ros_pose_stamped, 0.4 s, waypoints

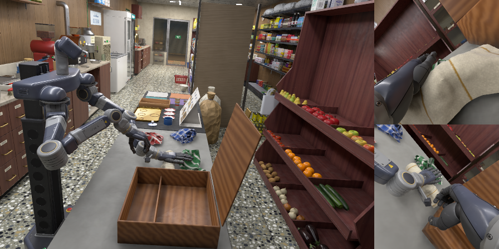R 481 -198 161, 8 3 -100, 92 37 8, 35, tips 15 22 124, 21 72 125, 4 72 125, -13 72 122, -28 74 110. L 687 -91 4, 56 0 -83, -83 0 -56, 30, tips 54 -104 74, 27 -144 97, 4 -153 102, -18 -144 98, -40 -123 85. Base. Camera 665 -1398 745, 4 94 -33, 100 -1 8
right_pose: {position: {x: 0.4808, y: -0.1983, z: 0.1614}, orientation: {x: 0.559, y: 0.828, z: 0.036, w: 0.023}}
right_gripper: {position: 0.0349}
right_thumb: {thumb_x: 0.0151, thumb_y: 0.0220, thumb_z: 0.1244}
right_index: {index_x: 0.0209, index_y: 0.0719, index_z: 0.1253}
right_middle: {middle_x: 0.0040, middle_y: 0.0717, middle_z: 0.1253}
right_ring: {ring_x: -0.0125, ring_y: 0.0720, ring_z: 0.1217}
right_little: {little_x: -0.0277, little_y: 0.0744, little_z: 0.1096}
left_pose: {position: {x: 0.6866, y: -0.0907, z: 0.0043}, orientation: {x: -0.678, y: 0.675, z: -0.208, w: 0.203}}
left_gripper: {position: 0.0297}
left_thumb: {thumb_x: 0.0544, thumb_y: -0.1039, thumb_z: 0.0744}
left_index: {index_x: 0.0270, index_y: -0.1439, index_z: 0.0968}
left_middle: {middle_x: 0.0041, middle_y: -0.1533, middle_z: 0.1022}
left_ring: {ring_x: -0.0175, ring_y: -0.1444, ring_z: 0.0979}
left_little: {little_x: -0.0398, little_y: -0.1226, little_z: 0.0852}
base: {forward: 0.0000, left: 0.0000, turn_left: 0.000}

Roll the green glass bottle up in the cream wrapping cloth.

right_pose: {position: {x: 0.4930, y: -0.1919, z: 0.1674}, orientation: {x: 0.572, y: 0.819, z: 0.036, w: 0.022}}
right_gripper: {position: 0.0932}
right_thumb: {thumb_x: 0.0151, thumb_y: -0.0092, thumb_z: 0.1236}
right_index: {index_x: 0.0210, index_y: 0.0998, index_z: 0.1256}
right_middle: {middle_x: 0.0040, middle_y: 0.1035, middle_z: 0.1245}
right_ring: {ring_x: -0.0125, ring_y: 0.1038, ring_z: 0.1220}
right_little: {little_x: -0.0280, little_y: 0.1022, little_z: 0.1038}
left_pose: {position: {x: 0.6844, y: -0.0873, z: 0.0306}, orientation: {x: -0.677, y: 0.675, z: -0.208, w: 0.206}}
left_gripper: {position: 0.0299}
left_thumb: {thumb_x: 0.0556, thumb_y: -0.1037, thumb_z: 0.0747}
left_middle: {middle_x: 0.0048, middle_y: -0.1533, middle_z: 0.1016}
left_ring: {ring_x: -0.0175, ring_y: -0.1445, ring_z: 0.0978}
base: {forward: 0.0000, left: 0.0001, turn_left: 0.000}
